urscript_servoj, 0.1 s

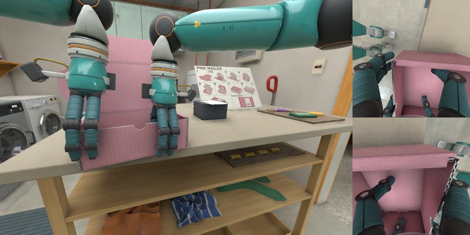R joints 99 46 -72 98 -90 83 62, 484 -43 18, -1 10 -99, -98 -20 -1, 69, tips 0 -44 145, 12 43 147, -12 43 146. L joints 103 48 -73 101 -85 96 88, 450 93 46, -10 11 -99, 98 21 -7, 70, tips 0 44 146, 12 -43 147, -12 -43 146. Torso joints 428. Base. Head -13 15. Camera 192 -20 152, 95 -21 -25, -22 -98 0
servoj([1.7339, 0.8004, -1.2556, 1.7094, -1.5722, 1.4521, 1.0750]) # right
rq_move(115) # right
set_thumb([0.000, -0.044, 0.145]) # right
set_index([0.012, 0.043, 0.147]) # right
set_middle([-0.012, 0.043, 0.146]) # right
servoj([1.8052, 0.8376, -1.2800, 1.7700, -1.4769, 1.6814, 1.5314]) # left
rq_move(114) # left
set_thumb([0.000, 0.044, 0.146]) # left
set_index([0.012, -0.043, 0.147]) # left
set_middle([-0.012, -0.043, 0.146]) # left
set_torso([0.428])
set_base([0.000, 0.000, 0.0000])
set_head([-0.2186, 0.2531])

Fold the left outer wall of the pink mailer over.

servoj([1.7161, 0.7819, -1.2712, 1.6604, -1.5443, 1.4694, 1.0516]) # right
rq_move(121) # right
set_thumb([0.000, -0.040, 0.146]) # right
set_index([0.012, 0.043, 0.146]) # right
set_middle([-0.012, 0.043, 0.147]) # right
servoj([1.8105, 0.8424, -1.2775, 1.7694, -1.4763, 1.6877, 1.5424]) # left
rq_move(115) # left
set_thumb([0.000, 0.043, 0.145]) # left
set_index([0.012, -0.042, 0.147]) # left
